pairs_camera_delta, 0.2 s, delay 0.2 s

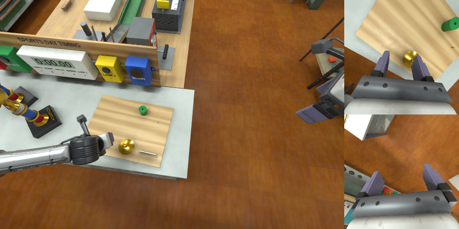R 357 -28 378, -5 36 93, 74 -62 28, 94. L -285 104 640, -12 -2 99, 96 -27 11, 55. Base. Camera 1626, 0 -42 -91

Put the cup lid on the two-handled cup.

R: position x=+0 y=+0 z=+0 | L: position x=+59 y=+24 z=+35 rotation rx=+4.3 ry=+1.9 rz=+8.2 | base forward=+0 left=+0 turn_left=+0.0
